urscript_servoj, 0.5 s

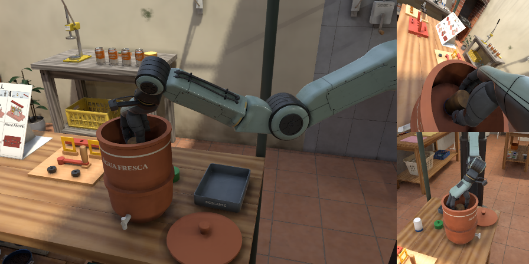R joints -4 56 60 -33 -98 56, 836 -53 230, 0 1 -100, 47 -88 -1, 56, tips 19 19 149, 31 94 150, 8 93 150, -13 49 79. Torso joints 581. Camera 666 775 681, -1 -89 -45, -100 2 -1
servoj([-0.0639, 0.9815, 1.0552, -0.5773, -1.7067, 0.9714])
rq_move(132)
set_thumb([0.019, 0.019, 0.149])
set_index([0.031, 0.094, 0.150])
set_middle([0.008, 0.093, 0.150])
set_ring([-0.013, 0.049, 0.079])
set_torso([0.581])

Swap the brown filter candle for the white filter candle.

servoj([-0.0919, 1.1651, 0.6623, -0.6599, -1.7776, 1.4171])
rq_move(151)
set_thumb([0.019, 0.022, 0.149])
set_index([0.031, 0.089, 0.150])
set_middle([0.008, 0.089, 0.150])
